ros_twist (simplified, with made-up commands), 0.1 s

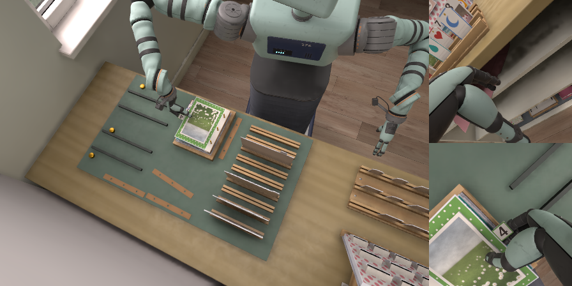R 395 -340 842, 14 79 -59, -11 -58 -80, 16, tips 12 25 104, 17 54 105, 3 54 105. L 287 383 720, -1 0 -100, -100 0 1, 81, tips 13 10 103, 18 -89 104, 3 -90 105. Base. Camera 839 -5 1832, -34 -19 -92, -26 96 -10

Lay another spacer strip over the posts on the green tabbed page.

right_twist: {linear: {x: -0.003, y: -0.039, z: -0.014}, angular: {x: -0.73, y: 0.10, z: -0.06}}
right_gripper: {position: 0.016}
right_thumb: {thumb_x: 0.000, thumb_y: 0.000, thumb_z: 0.000}
right_index: {index_x: 0.000, index_y: 0.000, index_z: 0.000}
right_middle: {middle_x: 0.000, middle_y: 0.000, middle_z: 0.000}
left_twist: {linear: {x: 0.000, y: 0.000, z: 0.000}, angular: {x: 0.00, y: 0.00, z: 0.00}}
left_gripper: {position: 0.081}
left_thumb: {thumb_x: 0.000, thumb_y: 0.000, thumb_z: 0.000}
left_index: {index_x: 0.000, index_y: 0.000, index_z: 0.000}
left_middle: {middle_x: 0.000, middle_y: 0.000, middle_z: 0.000}
cmd_vel: {linear: {x: 0.000, y: 0.000}, angular: {z: 0.00}}
